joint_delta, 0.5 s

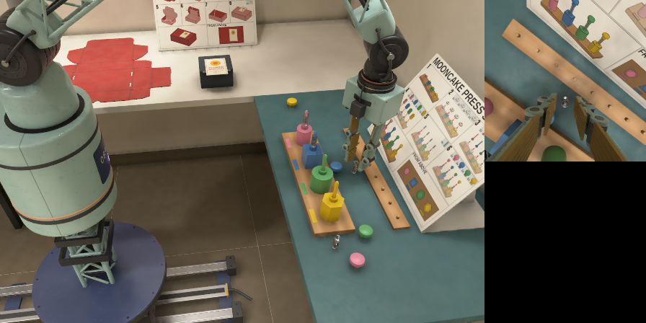R joints 9 51 95 0 34 -39, 853 -135 855, 0 0 -100, 49 -87 0, 36. Torso joints 155. Base. Camera 417 -946 1627, 10 73 -67, 99 -14 0

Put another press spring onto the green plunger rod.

R500506500500493500472 B500500500
